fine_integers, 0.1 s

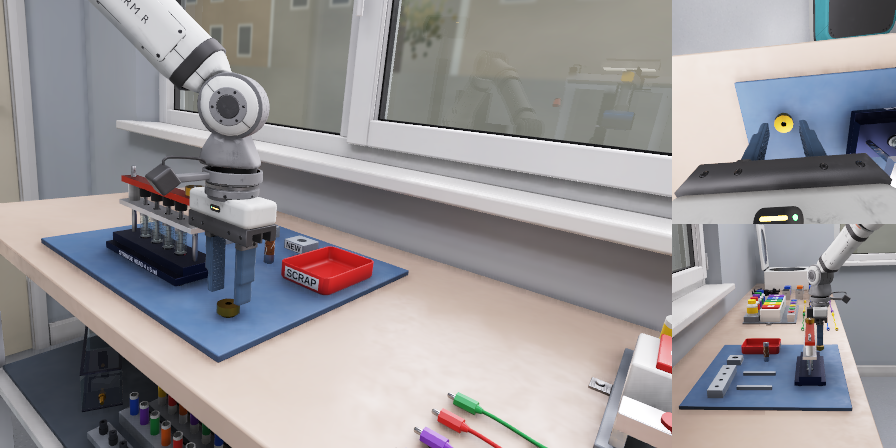R 412 -441 48, 1 0 -100, 2 100 0, 42. Base. Camera 68 -847 284, 78 57 -26, 61 -79 10
41199,-44058,4834,309,31362,-59,4225,0,0,0

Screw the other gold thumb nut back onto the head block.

41207,-44060,3914,343,31364,-64,4225,14,-3,1
